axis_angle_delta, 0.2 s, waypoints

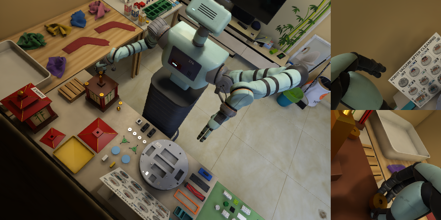R 224 -480 195, 1 1 -100, 59 -80 0, 17, tips 12 24 104, 20 55 105, 5 53 104. L 363 294 641, 1 0 -100, -100 -1 -1, 81, tips 13 10 103, 18 -89 104, 3 -90 105. Base. Camera 816 234 1320, -51 -15 -85, -59 77 22

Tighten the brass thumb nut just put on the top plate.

right position: 0.1 0.1 0.0; rotation: -0.16 0.16 -0.97 3.4; gripper: 0.2; thumb: 0.4 1.3 -0.3; index: -0.1 -0.5 -0.1; middle: 0.0 -0.4 -0.1
left position: 0.1 0.0 0.0; rotation: 0.77 0.63 -0.10 0.1
base: 0.0 0.0 0.0
